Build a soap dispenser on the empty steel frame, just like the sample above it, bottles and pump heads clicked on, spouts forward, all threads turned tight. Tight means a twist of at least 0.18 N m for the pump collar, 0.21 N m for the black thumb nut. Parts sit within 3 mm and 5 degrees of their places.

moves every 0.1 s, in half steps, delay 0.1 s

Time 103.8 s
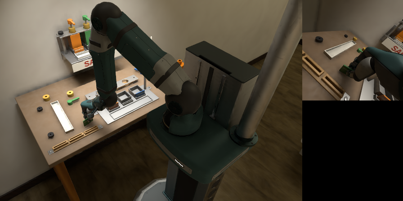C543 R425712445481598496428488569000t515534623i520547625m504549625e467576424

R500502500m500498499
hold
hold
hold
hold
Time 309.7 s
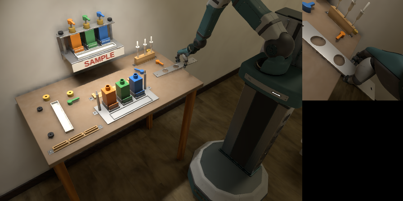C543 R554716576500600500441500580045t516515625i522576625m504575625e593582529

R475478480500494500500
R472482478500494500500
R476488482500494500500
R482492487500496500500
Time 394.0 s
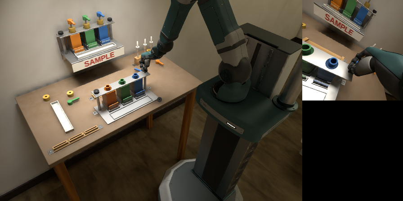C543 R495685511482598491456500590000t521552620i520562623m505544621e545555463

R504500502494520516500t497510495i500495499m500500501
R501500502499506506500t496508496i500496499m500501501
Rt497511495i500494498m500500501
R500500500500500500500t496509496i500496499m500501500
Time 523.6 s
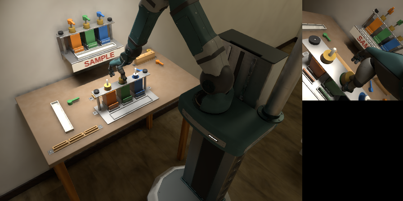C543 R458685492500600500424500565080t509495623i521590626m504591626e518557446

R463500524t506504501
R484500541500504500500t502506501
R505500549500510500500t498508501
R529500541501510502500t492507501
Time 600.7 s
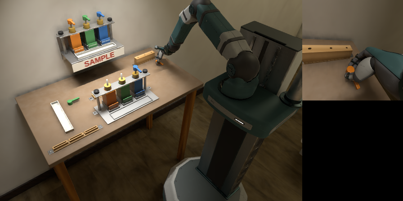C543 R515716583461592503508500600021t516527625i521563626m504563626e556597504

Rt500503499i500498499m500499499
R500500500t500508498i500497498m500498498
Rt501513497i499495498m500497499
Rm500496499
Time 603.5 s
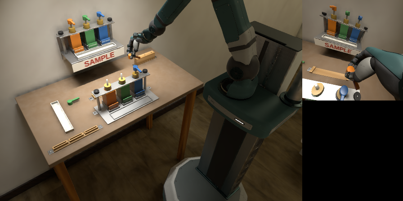C543 R476661512464592485461500592019t515528624i521561625m504562625e554549457

hold
R499500498
hold
hold
hold
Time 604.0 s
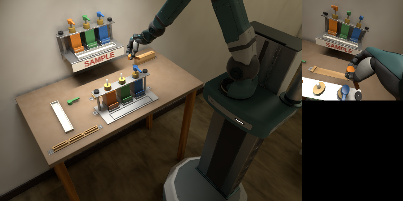C543 R476662511464592485461500592019t515528624i521561625m504562625e554549456

B504500500
B517500500
B531500500
B539500500
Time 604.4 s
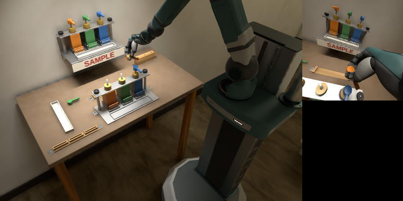C543 R473662509464592485461500592019t515528624i521561625m504562625e552549455

B537500500
B524500500
hold
hold
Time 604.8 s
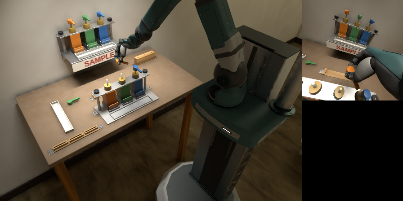C543 R461662500465592485461500592019t515528624i521561625m504562625e540549446

hold
hold
hold
hold
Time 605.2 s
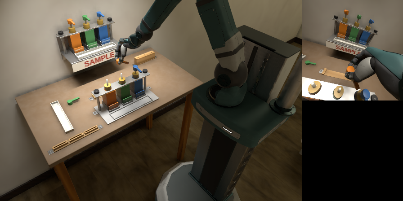C543 R462662500464592485461500592019t515528624i521561625m504562625e540549446

hold
Rt499511497m501496499
hold
hold
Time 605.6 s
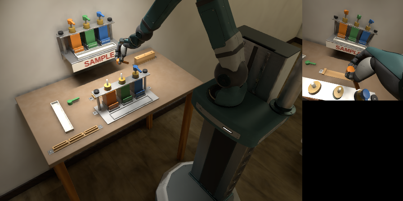C543 R462662500464592485461500592019t515528624i521561625m504562626e540549446

R487504480499496498500
R470510457498490497500
R460514438497486495500
R458516430495484496500
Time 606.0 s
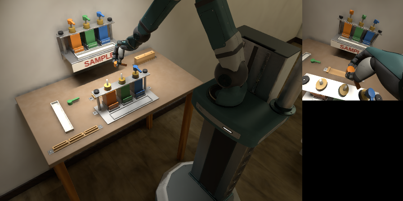C543 R458664494467593482456502590019t514528624i521561625m504563626e539549445

R460514430495484496500t502511497
R464514436495486496500
R472514449498490497500
R482512464498492497500
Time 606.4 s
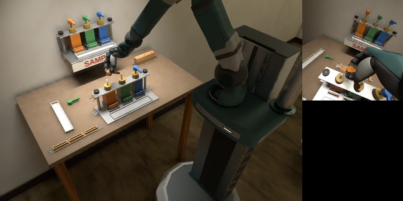C543 R451667480472593476447506584019t515528624i521561625m504563626e534551442

R490510478
R495510489
hold
R499504498500500500500
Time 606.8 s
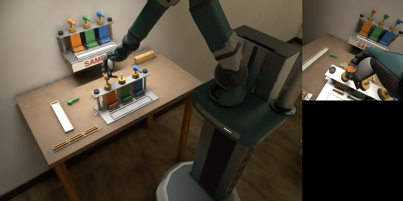C543 R449669477474593474445507583019t515528624i521561625m504563626e531552441

hold
R500500500
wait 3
R500500500503498501500
R500498500504496502500
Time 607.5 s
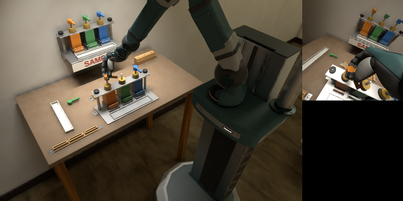C543 R449670477474593474444507583019t515528624i521561625m504563626e531552441

R499498498504496502500
R501500497504498502500
R500506500
R500510500
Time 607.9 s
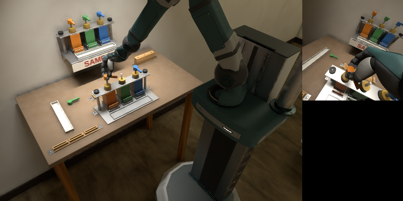C543 R449669476473593476442504582019t515528624i521561625m504563626e531552441

R500514500
R500514500
R500508500
hold
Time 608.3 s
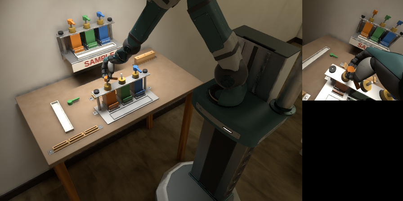C543 R449672477473593476442504582019t515528624i521561625m504563626e530553442

hold
Rt501505499i500497499m500498499
R500502500t500499500i500499500m500499500
Rt500498500i500502500m500502500
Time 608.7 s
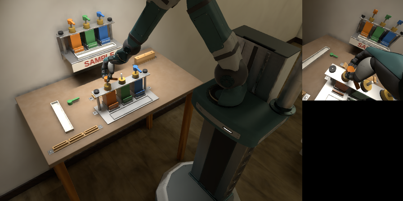C543 R449672477473593476442504582020t515528624i521562625m504563626e529553442

R500498500t500496500i500504500m500505500
R500486500t500491500i500513500m500513500
R500476500
R500476500t500496500i500508500m500507500
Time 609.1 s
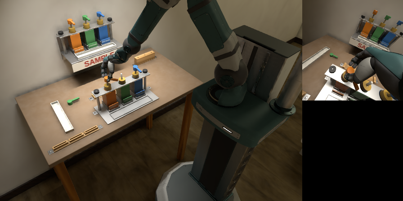C543 R449671477473593476442504582035t515521624i521570626m504571626e530553442

R500484500i500502500m500501499
R500492500
hold
hold
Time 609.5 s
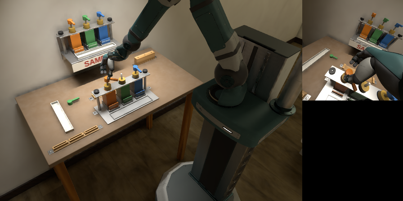C543 R449668477473593477442504582041t515519624i521574626m504574625e532551441

R499498498
hold
hold
hold
R503498501503496498500t500506500i500494500m500495500
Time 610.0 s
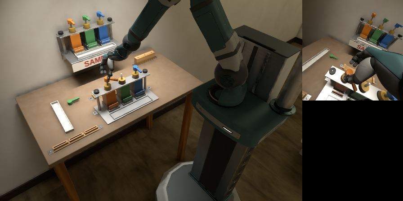C543 R449667476473593476442504582041t515519624i521574626m504574625e532551440

R507496503505494497500
R507496503505494497500i500494500
R507498503505494497500t500504500i500494500m500495500
R505500504506492494500t500504500i500494500
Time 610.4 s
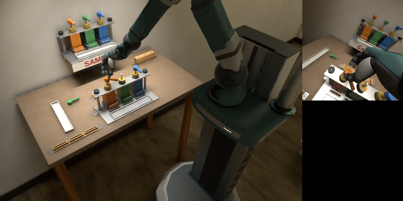C543 R450667477475595478439502579029t515524624i521568626m504570625e533551440

R505500504506492494500t500504500i500494500m500495500
R505500504505494497500t500505500i500494500m500495500
R507500503505494497500t500505500i500494500m500495500
R507500503505494497500t500505500i500495500m500495500
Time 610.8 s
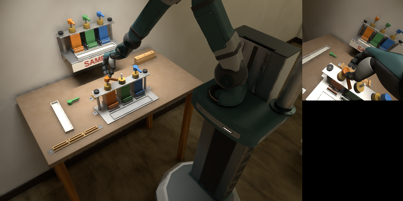C543 R451667478480596481435501576018t515529625i521561626m504563625e534550440

R507500503505492497500t500505500m500495500
R506500501505492497500t500505500m500495500
R506498501505492497500t500501499i500498499m499500500
R505498504505494497500t500509497i499493498m500498499
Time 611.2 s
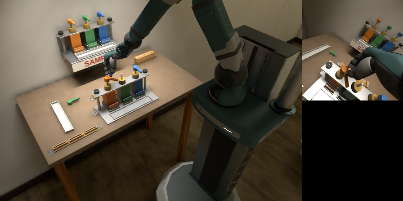C543 R453667479483597484431500572007t516535625i521557626m504557625e534550440

R505500504504494495500t500501500i500499500m500499500
R507500503504492495500t500509498i500495498m500496499
R507500503505492497500t502517493i499490495m500494497
R507498503505492497500t500498501i500503501m500500501
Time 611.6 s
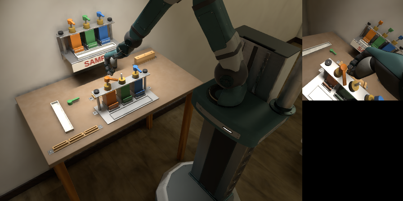C543 R454667479487598487427500569000t515541623i521552624m504555624e535550440

R506498501505494497500t500495502
R504500502505494497500m500503502
R505500504505492497500
R507500503504492495500
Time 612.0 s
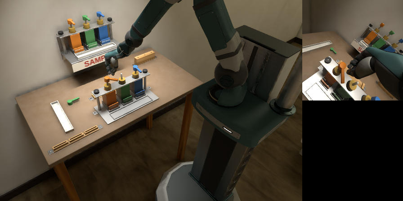C543 R455667480490599490424499565002t515538624i521556626m504556625e535549440

R507500503504494495500
R507500503505494497500
R507500503505492497500
R507500503505492497500
